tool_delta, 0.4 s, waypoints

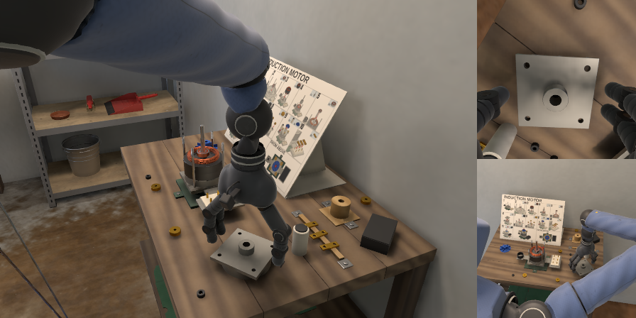R 16 494 576, -1 100 0, -85 0 53, 119, tips 0 -71 177, 15 70 178, -15 70 178. Base. Camera 542, 0 47 88, 100 0 0

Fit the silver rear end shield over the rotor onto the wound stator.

R501500513500500500501t500500500i500500500m500501500
